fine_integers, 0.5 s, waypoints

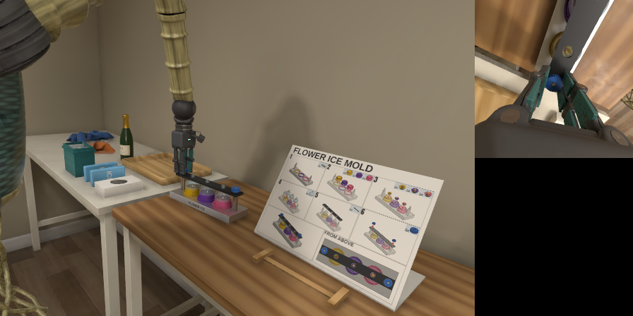R 727 -74 116, 1 1 -100, -99 10 -1, 26. Base. Camera -173 -769 451, 86 44 -25, 47 -88 6
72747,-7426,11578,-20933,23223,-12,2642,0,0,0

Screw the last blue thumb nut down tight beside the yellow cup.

72538,-7370,11544,-7488,30441,86,1778,1,0,-5
